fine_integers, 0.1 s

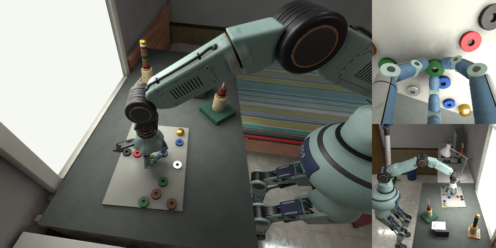R 609 172 39, 0 0 -100, 18 -98 0, 24, tips 0 -19 146, 18 10 146, -19 11 146. Base. Camera 445 460 573, 12 -66 -74, -97 -24 5
60865,17199,3920,31254,2760,28,2447,0,-1861,14625,1789,1005,14597,-1856,1101,14630,0,0,0

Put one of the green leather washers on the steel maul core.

59802,15523,7420,31242,2897,28,985,0,-611,14085,191,104,13765,-225,125,13779,-22,-22,0
